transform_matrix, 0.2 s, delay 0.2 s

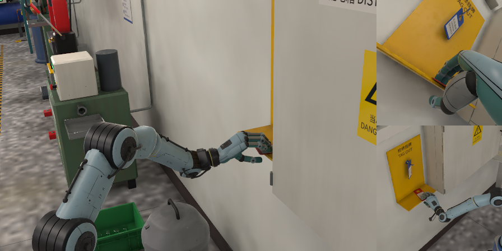R 961 -250 -11, 50 -72 -48, 28 -40 88, 37, tips 18 29 148, 25 84 149, 5 84 149, -15 83 145, -33 85 130. Camera -407 -640 693, 83 40 -39, 41 -91 -6
matrix: 0.821 0.277 0.500 0.961 0.571 -0.396 -0.719 -0.250 -0.001 0.875 -0.483 -0.011; gripper: 0.037; thumb: 0.018 0.029 0.148; index: 0.025 0.084 0.149; middle: 0.005 0.084 0.149; ring: -0.015 0.083 0.145; little: -0.033 0.085 0.130

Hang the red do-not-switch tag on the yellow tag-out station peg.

matrix: 0.820 0.256 0.511 0.947 0.572 -0.360 -0.737 -0.236 -0.004 0.897 -0.441 -0.014; gripper: 0.036; index: 0.026 0.082 0.149; middle: 0.005 0.083 0.149; little: -0.033 0.086 0.130
